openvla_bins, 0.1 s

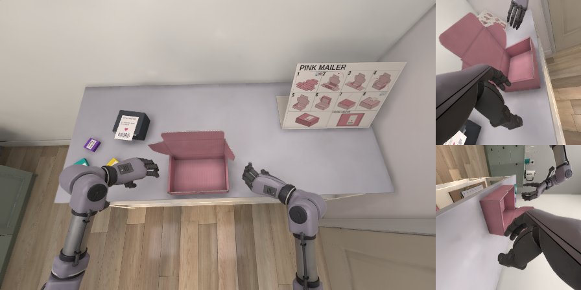R 144 105 715, -10 -48 87, -100 7 -7, 40, tips 15 19 124, 23 74 125, 5 74 125, -13 74 121, -34 75 109. L -270 127 700, 0 36 93, -86 47 -18, 71, tips 15 -4 125, 24 -90 125, 5 -90 125, -15 -90 122, -37 -89 109. Base. Camera 1605, 0 -36 -93

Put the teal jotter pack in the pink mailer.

128 128 128 128 128 128 104 128 128 128 128 128 128 128 128 128 128 128 128 128 128 128 107 125 129 128 127 126 188 128 128 128 128 128 128 128 128 128 128 128 128 128 128 128 128 128 128
